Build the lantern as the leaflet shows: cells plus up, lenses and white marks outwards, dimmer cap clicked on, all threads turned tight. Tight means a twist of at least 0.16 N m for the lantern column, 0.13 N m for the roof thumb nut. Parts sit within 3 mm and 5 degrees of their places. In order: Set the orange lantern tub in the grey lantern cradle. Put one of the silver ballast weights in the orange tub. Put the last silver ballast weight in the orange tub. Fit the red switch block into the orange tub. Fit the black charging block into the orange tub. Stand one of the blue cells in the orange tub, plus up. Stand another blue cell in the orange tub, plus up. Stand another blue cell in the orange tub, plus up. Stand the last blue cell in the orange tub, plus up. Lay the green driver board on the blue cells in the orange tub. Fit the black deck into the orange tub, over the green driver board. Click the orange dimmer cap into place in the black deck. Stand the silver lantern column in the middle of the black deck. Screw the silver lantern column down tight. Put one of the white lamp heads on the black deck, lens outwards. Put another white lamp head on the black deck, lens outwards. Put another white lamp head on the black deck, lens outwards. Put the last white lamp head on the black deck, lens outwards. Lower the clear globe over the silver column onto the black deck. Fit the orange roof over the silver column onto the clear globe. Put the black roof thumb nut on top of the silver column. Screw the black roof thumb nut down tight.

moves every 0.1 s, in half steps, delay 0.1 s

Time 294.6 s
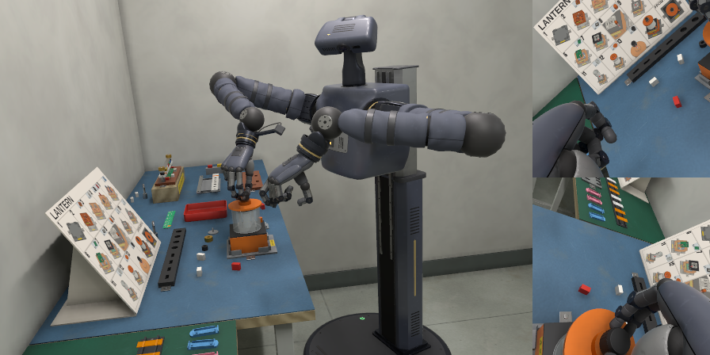C515 R478595571500600500435500424022t516529624i523566625m506566625r490543556l478542551e462525662 L506589513500600500600500499030t516484607i516422607m506456574r490459566l479461560e606549487

R500502497500610500500e525484399
R498502499502610501500
R500502500503600500500
R500502500503560500500
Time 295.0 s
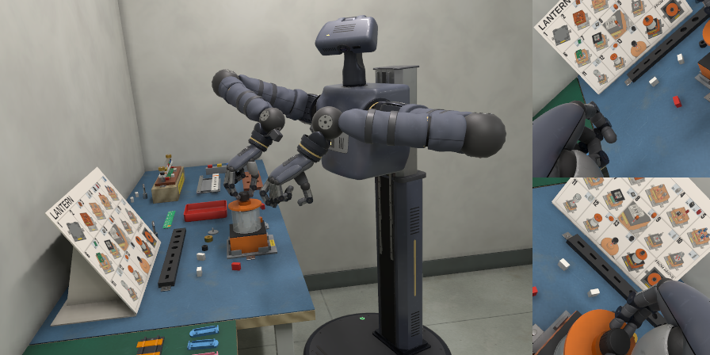C515 R478595571500600499400500492022t515529624i523566625m505566625r490543556l478542551e468523642 L506589513500600500600500499030t516484607i516422607m506456574r490459566l479461560e606549487

hold
hold
hold
R500502500500498500500t501511497i499495499m500496499
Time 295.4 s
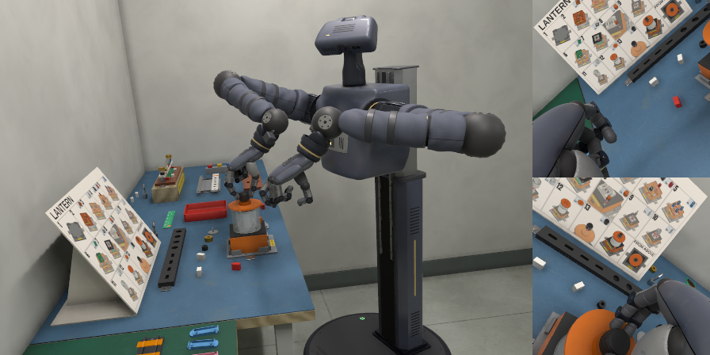C515 R478595571500600500400500500022t516529624i523566625m505566625r490543556l478542551e469523640 L506589513500600500600500499030t516484607i516422607m506456574r490459566l479461560e606549487

R500502500500494500500t500503500i500498500m500499500
R499502502501488498500t500499500i500501500m500501500e498494509
R499502502501476498500t500498500i500502500m500502500
R500502500500442500500t500497500i500503500m500504500
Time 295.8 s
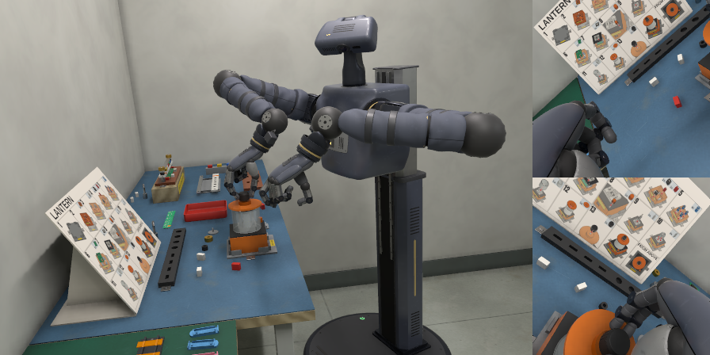C515 R478595571500600500400500493025t516527624i523567625m505566625r490543556l478542551e468523641 L506589513500600500600500499030t516484607i516422607m506456574r490459566l479461560e606549487

R499502502500408500500t499496500i500504500m500505500r500500501e473508581
R499500504500392500500t499494500i500505500m500505500r500499502l500499501
R499498504498392499500t500496500m501503500r500498506l501498505e475520601
R500498503498402499500m501502500r500499504l501499504e486514584
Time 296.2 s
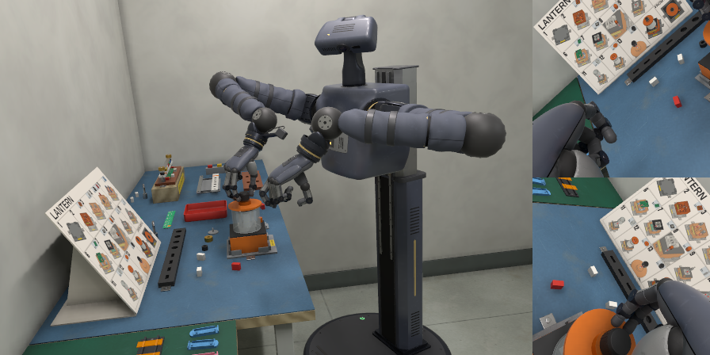C515 R477596571500600501433500426037t515521624i523573625m506573625r490541558l478540552e462525661 L506589513500600500600500499030t516484607i516422607m506456574r490459566l479461560e606549487

R500498500500412500500t500499500r500499506l501499506e492508563
R500498500500418500500r500499505
R498498499498424499500l500499504
R497498500497428497500r500500502
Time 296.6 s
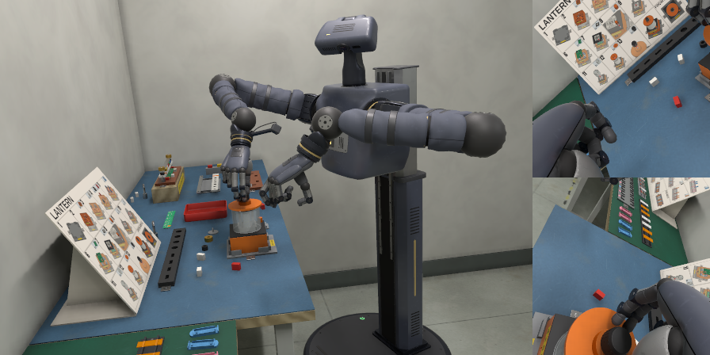C515 R478596572499600501488501401038t515520624i523573625m506574625r490540565l479539559e461529671 L506589513500600500600500499030t516484607i516422607m506456574r490459566l479461560e606549487

R497498500498430499500e491536508
R498500499500428500500
R500500497500426500500
R498500499500420500500e489560466
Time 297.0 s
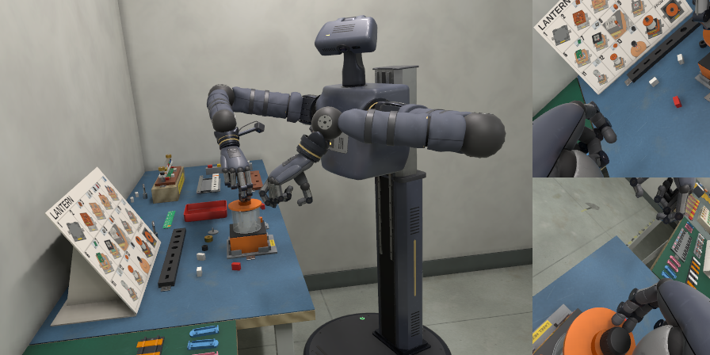C515 R477595571499600500540501409038t515520624i523573625m506574625r490540566l478539560e458539671 L506589513500600500600500499030t516484607i516422607m506456574r490459566l479461560e606549487

R497500500500406500500
R500500500500394500500e502544419
R501502498500390500500 Le502496501
R500500497500390500500
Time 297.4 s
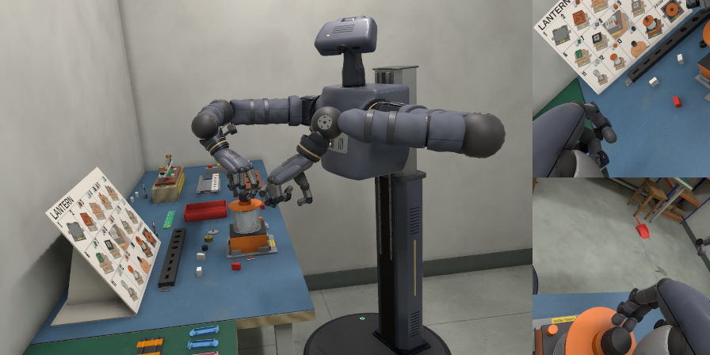C515 R477595571500600500592500461038t515520624i523573625m506574625r490540566l478539560e458549656 L506589513500600500600500499030t516484607i516422607m506456574r490459566l479461560e606549487

R501500498502388501500
R501502498502402501500e532498404
R500500500502444501500
hold
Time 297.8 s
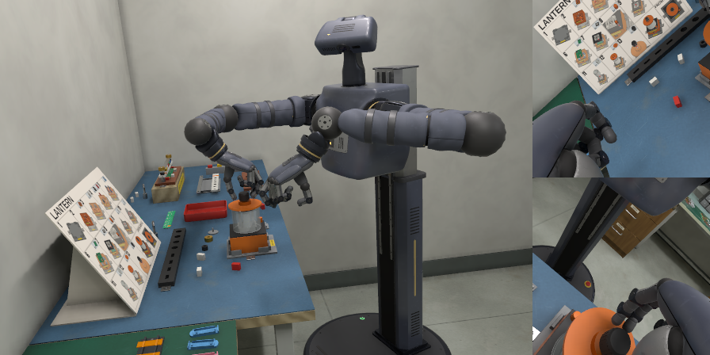C515 R477595571501600499597499523038t515520624i523573625m506574625r490540566l478539560e462550640 L506589513500600500600500499030t516484607i516422607m506456574r490459566l479461560e606549487

hold
R499500502
R500500497502500501500t500505500i500494500m500495500
R498500496i500495500
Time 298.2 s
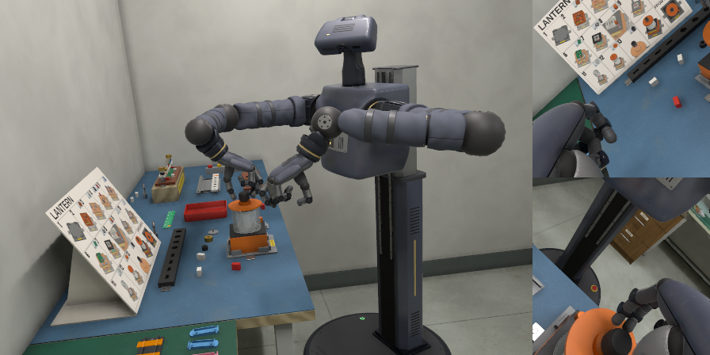C515 R477595571500600500597500526036t515521624i523572625m506572625r490540566l478539560e463549638 L506589513500600500600500499030t516484607i516422607m506456574r490459566l479461560e606549487

Rt500506499i500498499m500498499l501500499
Rt500503500i500499500m500497500l501500500
Rt500503500i501500500m500496500
Ri500501501
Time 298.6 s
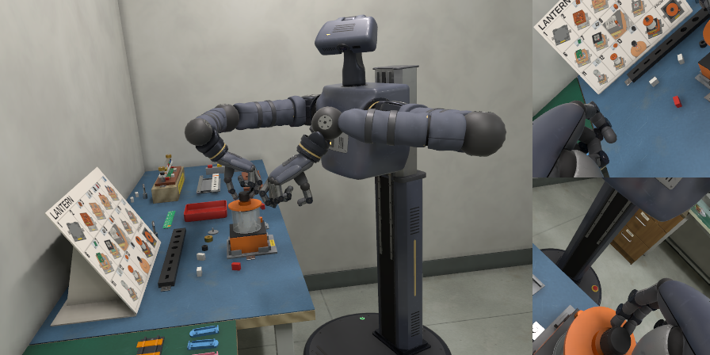C515 R477595571500600500597500526027t515527624i524570625m506568625r490540566l479539559e464549637 L506589513500600500600500499030t516484607i516422607m506456574r490459566l479461560e606549487

R498500499500504500500t500503500i500501500m500502500
R498500499500518500500t500503500m500502500
R499502502500540500500t500499500i500498500m500499500
R500502503499572502500t500503499i500495499m500495499r500500499l500500499e476500568
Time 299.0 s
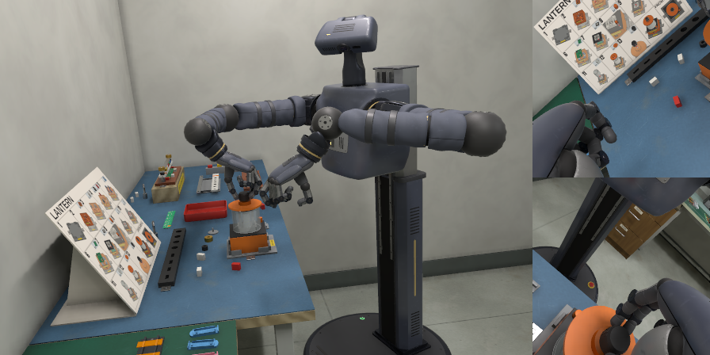C515 R477595570500600500599500516027t515529624i524571625m506570625r490540566l479539559e463549638 L506589513500600500600500499030t516484607i516422607m506456574r490459566l479461560e606549487

R500500503499598502500t501508498i499494499m500494499r500500497l500500497
R500498503498608499500t501511497i499493498m500494498e476488605
R499498502498608499500t501512497m500494498r500500497l501500497
R499498502497606500500t501513496i499493498m499493497r500500497l501501497e494458586
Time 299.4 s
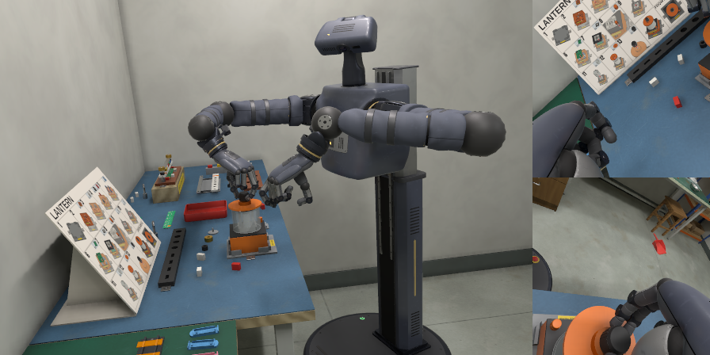C515 R477596571500600501580501439023t515530624i524568625m507567625r490540563l479539556e458547661 L506589513500600500600500499030t516484607i516422607m506456574r490459566l479461560e606548487

R502498501497602500500t501514496i499492498e504434571
R503498500497588500500r500500497l500500498e512422546
R501498498498576499500t501514496i499492498m500493498l500500498
R501498498498570499500t502515496r500501497e523420503
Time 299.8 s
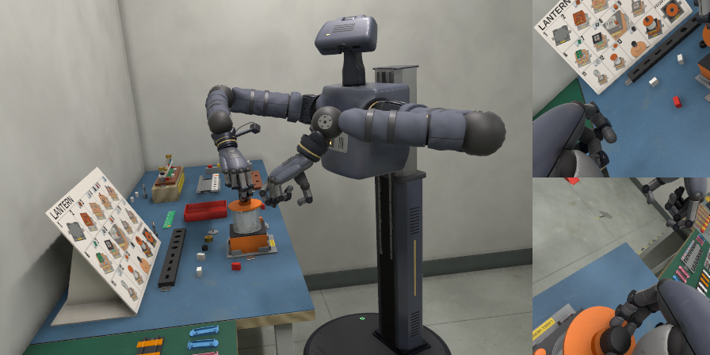C515 R477596571499600500531501405022t515530624i524567625m506566625r490540560l479540554e459536670 L506589513500600500600500499030t516484607i516422607m506456574r490459566l479461560e606549487

R500498500498566499500t502512497i499494499m500495499l500501498
R500498500500564500500t502510498i499495499m500496499e519450487
R501498498500564500500r500501499l500501499e504492483
R500500497500574500500t502511497l500501499e489530478
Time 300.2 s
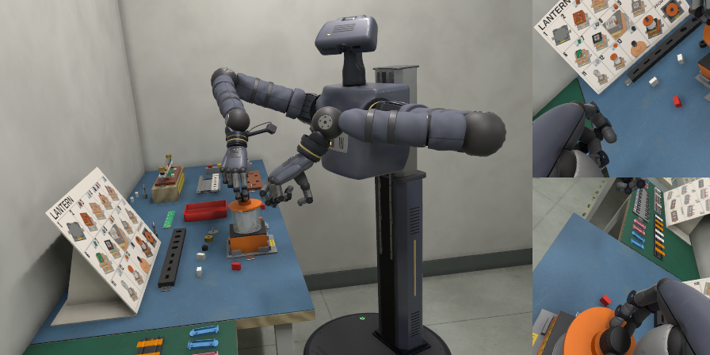C515 R477596571500600500477500403023t515529624i524567625m506566625r490541557l479541551e463522669 L506589513500600500600500499030t516484607i516422607m506456574r490459566l479461560e606549487

R500500497500588500500t502513496i499494499m500495498r499501499e487538459
R500498497500598500500t502516495i499493498m500493497r499501499
R501498496500606500500r500501499
R501498496502610501500e527484398
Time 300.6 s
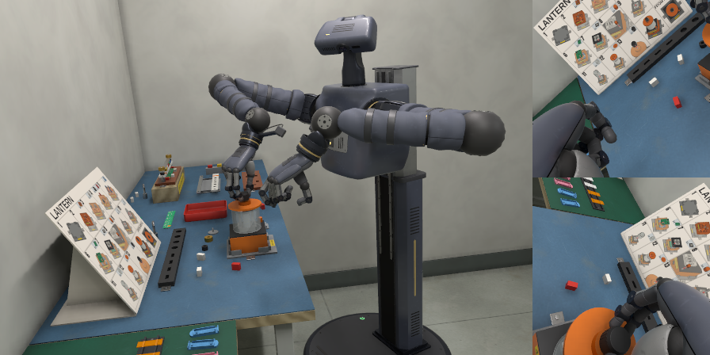C515 R477596571501600500419501441022t515529624i524567625m506565625r490542556l478541551e463526657 L506589513500600500600500499030t516484607i516422607m506456574r490459566l479461560e606549487

R498498496502610501500
R498498499502594501500m500494498
R500500500502552501500
hold
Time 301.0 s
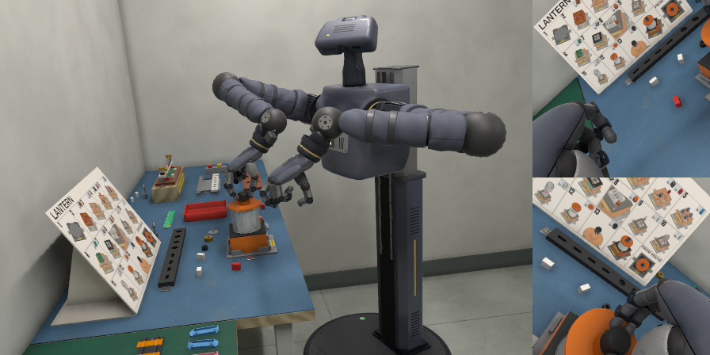C515 R477596570500600499400500499022t514529624i524567625m506566625r490543556l478541551e468525640 L506589513500600500600500499030t516484607i516422607m506456574r490459566l479461560e606549487

hold
hold
hold
R500500500502498501500t502509498i499496499m500496499
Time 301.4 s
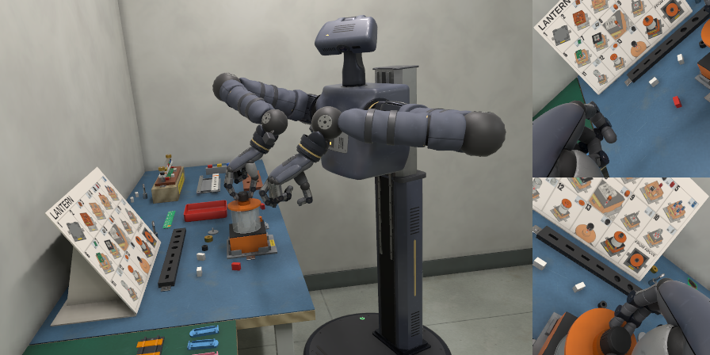C515 R477596571500600499400500500022t514529624i524567625m506566625r490543556l478541551e468525640 L506589513500600500600500499030t516484607i516422607m506456574r490459566l479461560e606549487

R500500500500494500500t500501500i500499500m500499500
R500500500501488498500t500499500i500501500m500501500
R499500502501476498500t500498500i500503500m500503500e495492519
R497500500500442500500t500498500i500505500m500504500
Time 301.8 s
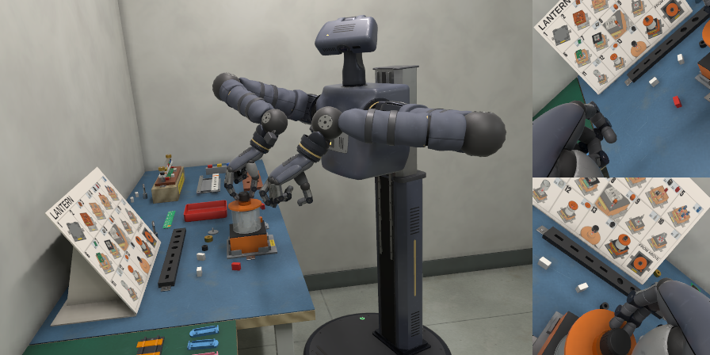C515 R477596571500600500401500490027t513526624i524568625m506567625r490543556l478541551e467524642 L506589513500600500600500499030t516484607i516422607m506456574r490459566l479461560e606549487

R499500502500410500500t501495500i500506500m500506500r500499502l500499501
R499500504501394498500t501495500i500503500r500499504l500499503e470516600
R499500504500392500500l501498507
R499500504500400500500t501498500r500499506e486516584
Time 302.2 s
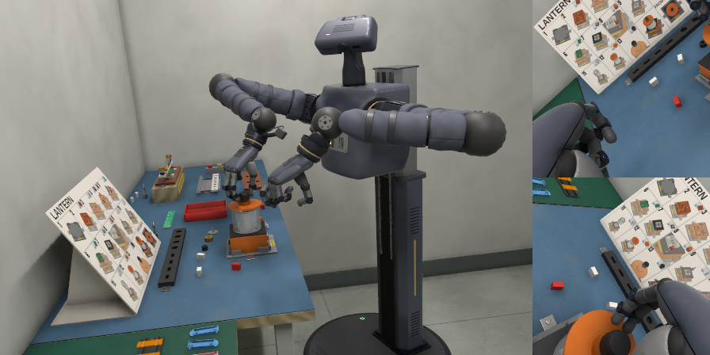C515 R477596571500600501433500426038t514520624i524573625m506573625r490542559l478540554e462527661 L506589513500600500600500499030t516484607i516422607m506456574r490459566l479461560e606549487

R499500502500410500500l500500503e495506563
R500498500498418499500i500501500r500499505l500500502
R500498500498426499500r500500502l500500502
R497500500498430499500r500500502
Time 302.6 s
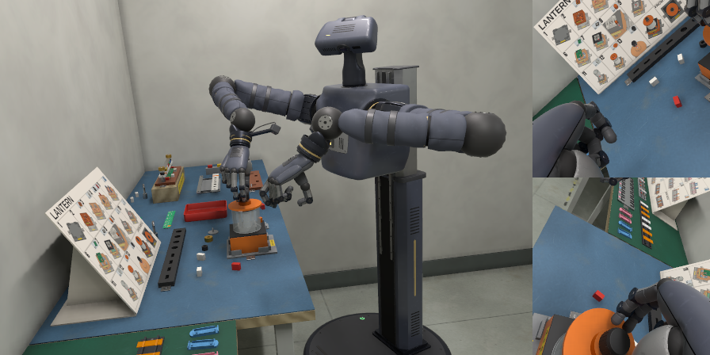C515 R477595571499600501482500402038t515520624i524573625m506573625r490540565l478539558e461528670 L506589513500600500600500499030t516484607i516422607m506456574r490459566l479461560e606549487

R497500500500430497500e489536507
R498500499500428497500
R501500498500426500500
R500502500500420500500
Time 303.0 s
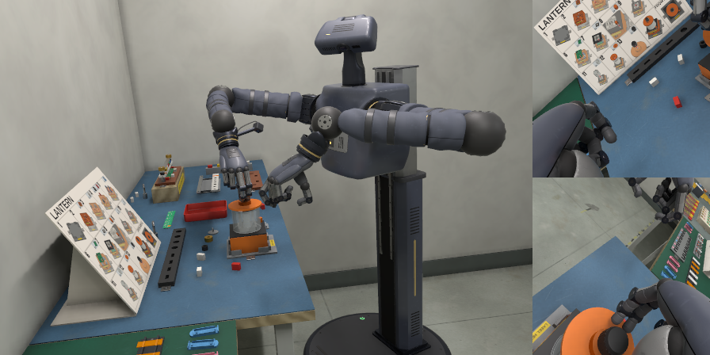C515 R477595571500600500540500409039t515520624i524574625m506573625r490540566l478539559e458540670 L506589513500600500600500499030t516484607i516422607m506456574r490459566l479461560e606549487

R497502500500406500500e496552445
R498502499500394500500
R501500498500390500500e511526401
R501500498500390500500
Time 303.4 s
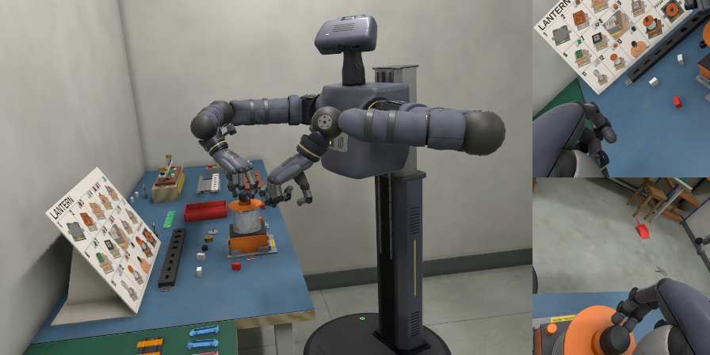C515 R477596571500600500592500461039t515520624i524574625m506573625r490540566l478539559e458549655 L506589513500600500600500499030t516484607i516422607m506456574r490459566l479461560e606549487

R500498497500388503500e529504395
R501500498502402501500
R500500500502444501500
hold
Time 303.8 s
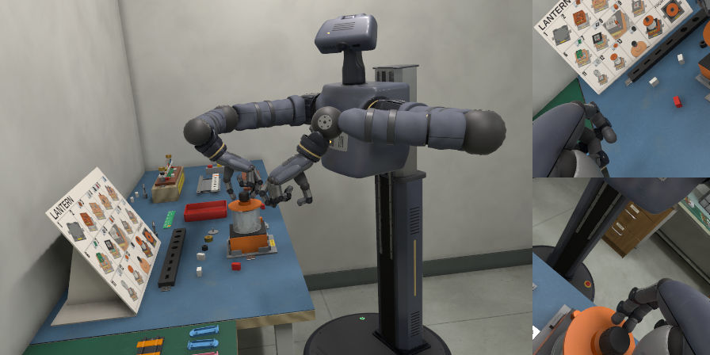C515 R477596570501600499597499525039t515520624i524574625m506573625r490540566l478539559e463551638 L506589513500600500600500499030t516484607i516422607m506456574r490459566l479461560e606548487

hold
hold
R500500500502500501500
Rt500502500i500499500m500498500
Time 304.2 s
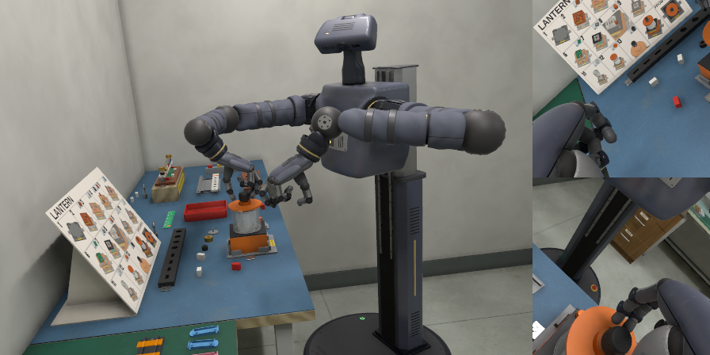C515 R477596571500600500597500525039t515520624i524574625m506573625r490540566l478539559e463550637 L506589513500600500600500499030t516484607i516422607m506456574r490459566l479461560e607548487

R501500498t500510500i500491500m500490500
R503500500t500503500i499499500m500499500
R503500500i499500500m500499500
Rt500504500i499500500m500500499
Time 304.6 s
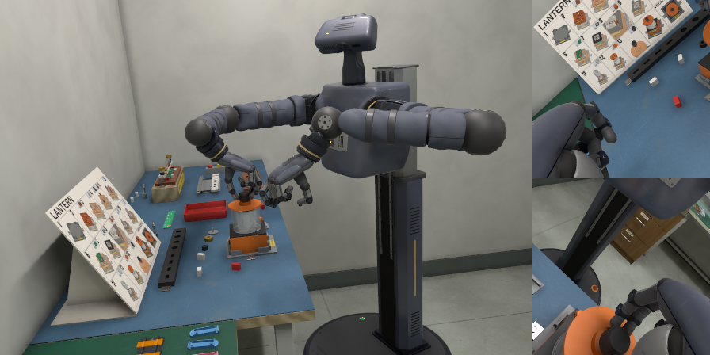C515 R477596570500600500597500526031t515524624i523571625m506570625r490540566l478539559e464550637 L506589513500600500600500499030t516484607i516422607m506456574r490459566l479461560e607548487

Rt500504500i500501500m500499500
Rt500505500
R500500500500510500500t500503499i500498500m500498500
R500500500500526500500t501509497i500494499m500495498r500500498l500500498
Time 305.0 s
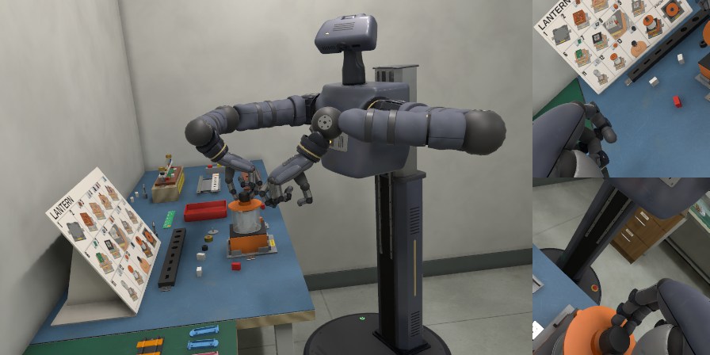C515 R477596570500600500597500523027t515528625i523571625m506568625r490540566l478539559e463551637 L506589513500600500600500499030t516484607i516422607m506456574r490459566l479461560e607548487

R502500501499556502500t501513496i500493499m500494498r500500497l501500497
R500500503499588502500t501509498i500496499m500497499e472500588
R500500503498604499500t501510497i499495499m500497499r500500497l501501497
R502500504498608499500t502511497r500500497e480482600
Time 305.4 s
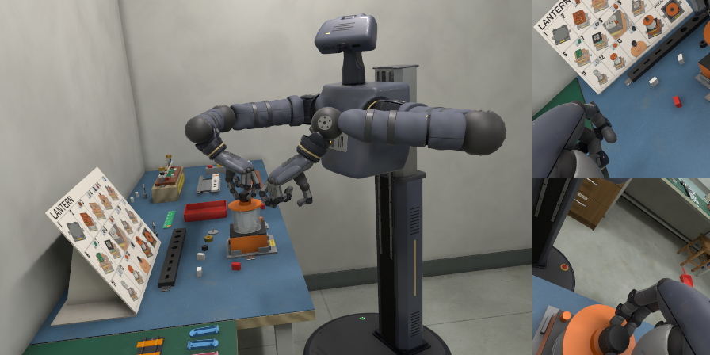C515 R477596570499600501594501466023t514530624i524569625m506566624r491540563l479540556e459551653 L506589513500600500600500499030t516484607i516422607m506456574r490459566l479461560e606548487

R502500501498608499500t502513497i499494499m500496499l500500498
R503498500498606499500t503515496i499493499m500495499r499500497l500500498e496454577
R504498498497596500500l500500498e504432558
R506500499497580500500r500501497l500501498
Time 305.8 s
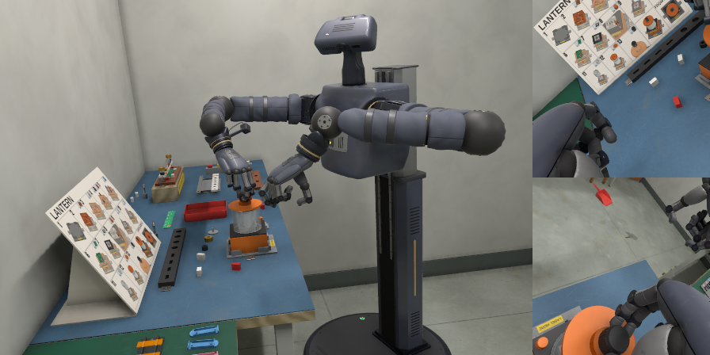C515 R477596571500600500543500410022t514530624i524568625m506565625r490540559l479540553e458541670 L506589513500600500600500499030t516484607i516422607m506456574r490459566l479461560e606548487

R503500500500572500500l500501498
R501500498500570500500
R504500498500568500500r500501499l500501499
R504502498502568501500e503488484
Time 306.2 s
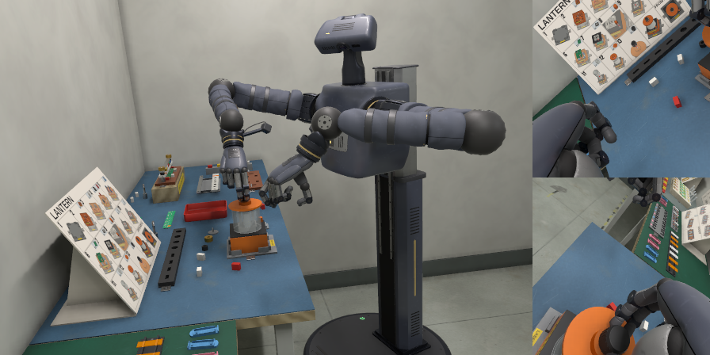C515 R477596571501600500498500400022t514530624i524568625m506566625r490541557l478541551e460531672 L506589513500600500600500499030t516484607i516422607m506456574r490459566l479461560e606548487

R503502497500572503500e495518475
R501502496500584503500t504515496r499501499
R501500496502592501500
R501500496502600501500
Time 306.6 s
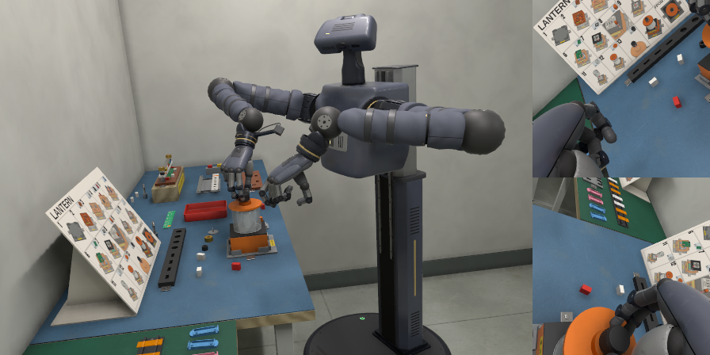C515 R478596571501600500437501423022t514530624i524568625m506566625r490542556l478542551e461529663 L506589513500600500600500499030t516484607i516422607m506456574r490459566l479461560e606548487

R501500496500608503500e524482398
R499500494500610503500
R498502496503602503500e531498402
R498502499503564503500
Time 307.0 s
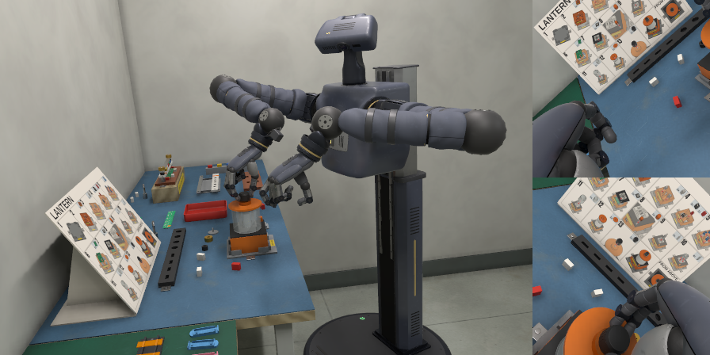C515 R478596571501600499401501490022t514530624i524568625m506566625r490542556l478542551e466527643 L506589513500600500600500499030t516484607i516422607m506456574r490459566l479461560e607548487

R498500499503524503500
hold
Rt505515495i499493498
hold
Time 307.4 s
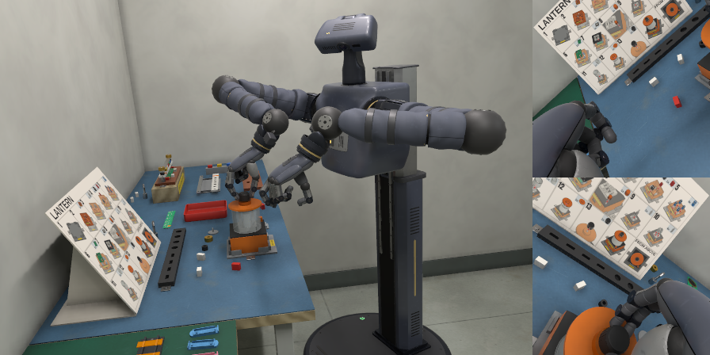C515 R478596571500600500400500500022t514530624i524568625m506566625r490542556l478542551e467527640 L506589513500600500600500499030t516484607i516422607m506456574r490459566l479461560e607548487

R497500497t504511497i499495499m500497499
R497500497502498501500t500504500i500498500m500499500
R496500499500494500500t499499500i500501500m500501500
R496500499500486500500t499498500i500502500m500502500
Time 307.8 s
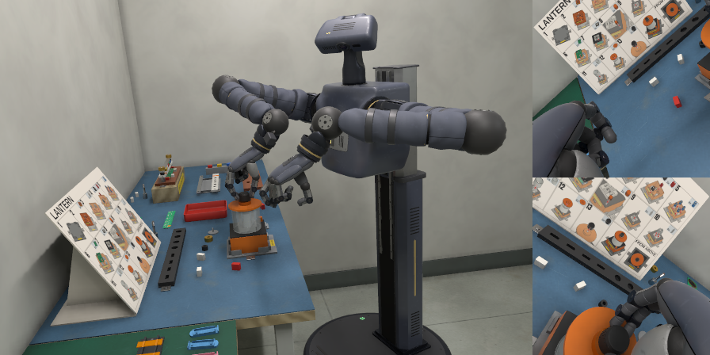C515 R478595571500600500400500498024t515528624i524569626m506566625r490542556l478542551e467527640 L506589513500600500600500499030t516484607i516422607m506456574r490459566l479461560e607548487

R498502499502476501500t500497500i500504500m500504500
R498500499502442501500t500497500i500505500m500505500e485496547
R499500502500408500500t501494500i500503500m500506500r500500503l501498502
R499498504500394500500m500504500r500499504l501497503e472510601
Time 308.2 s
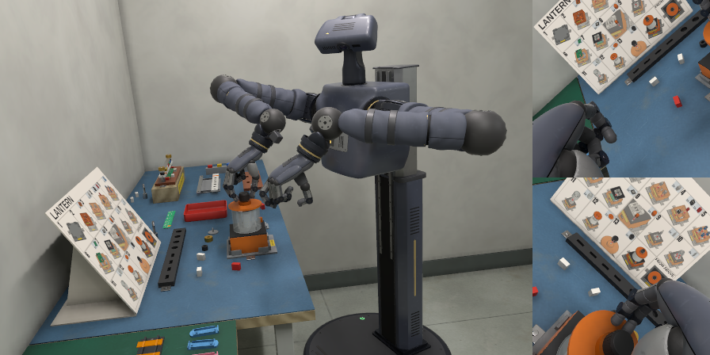C515 R478596570500600500405500467032t514525624i524573625m506571625r490542556l478542551e465527645 L506589513500600501600500499030t516484607i516422607m506456574r490459566l479461560e607548487

R499498504500392500500r500498507l500498505
R499498502500400500500r500500504e486512584
R497500500500410500500r500500503l500500502e495502563
R497500500500418500500r500500502l501500502
